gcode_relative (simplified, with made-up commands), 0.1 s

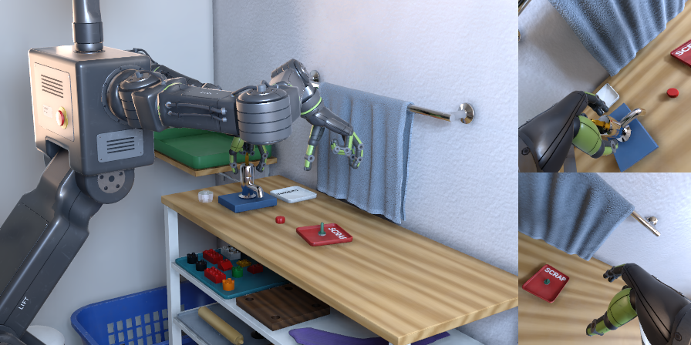R 420 -351 223, -1 1 -100, 94 -33 -1, 93, tips 15 -7 124, 24 101 125, 7 101 126, -10 40 66, -22 39 60. L 488 64 107, 0 1 -100, -98 21 0, 56, tips 15 -11 124, 24 -82 125, 6 -83 126, -10 -40 64, -21 -39 59. Base. Camera -692 -1605 681, 57 78 -28, 81 -59 0

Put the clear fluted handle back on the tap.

T1 G91 G1 X0.0 Y0.0 Z0.0 A0.0 B0.0 C0.0 S92.1
T2 G91 G1 X0.0 Y-0.5 Z11.1 A0.0 B0.0 C0.0 S56.1
